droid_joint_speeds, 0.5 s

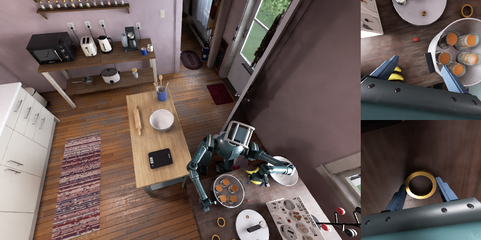R joints 100 26 -102 61 102 -88 -86, 591 -197 16, 0 0 -100, 87 50 0, 67. L joints 127 49 -81 114 -70 105 -111, 378 190 242, 34 0 -94, 0 -100 0, 100. Torso joints 208. Base. Camera 744 -439 1565, -55 -6 -83, -18 98 4

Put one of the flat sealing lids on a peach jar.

[0.00, 0.00, 0.00, 0.01, 0.00, 0.00, 0.01, 0.24, 0.00, 0.00, 0.00, 0.00, 0.00, 0.00, 0.00, 0.09, 0.000, 0.000, 0.000, 0.000]
